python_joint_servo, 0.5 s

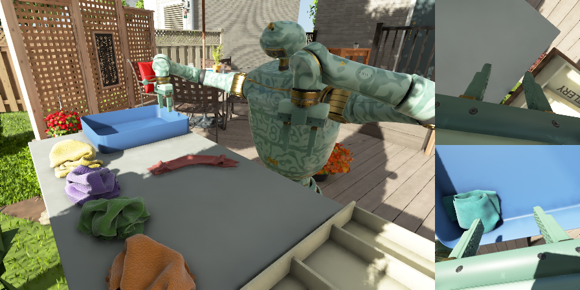R joints 125 94 -89 110 -137 138 -37, 408 -507 909, -2 0 -100, 1 -100 0, 79. L joints 135 65 -90 120 160 -131 127, 444 288 972, 0 0 -100, -35 94 0, 50. Torso joints 153. Base. Camera 975 619 1232, -58 -72 -39, -78 62 1
right.servo_j([2.190, 1.643, -1.561, 1.912, -2.399, 2.408, -0.640])
right.gripper.move(0.079)
left.servo_j([2.348, 1.126, -1.574, 2.103, 2.789, -2.285, 2.216])
left.gripper.move(0.050)
torso.move(0.153)
base.move(0.000, 0.000, 0.000)

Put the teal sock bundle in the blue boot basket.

right.servo_j([2.154, 1.610, -1.587, 2.104, -2.266, 2.265, -0.315])
right.gripper.move(0.092)
